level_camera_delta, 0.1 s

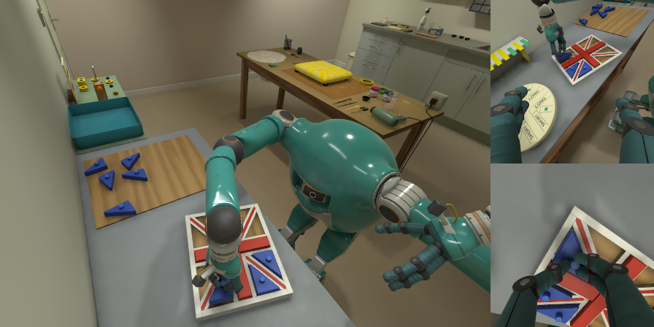R -20 632 302, 0 100 0, -77 0 63, 5, tips 0 -11 144, 12 10 146, -12 12 146. L 323 457 293, -73 68 11, 32 20 93, 126, tips 0 75 145, 12 -74 147, -12 -74 147. Base. Camera 709, 3 63 78, 100 -5 0

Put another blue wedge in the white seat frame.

R500505498501500501495t500513494i500490495m500489496 L500500500 B500500500
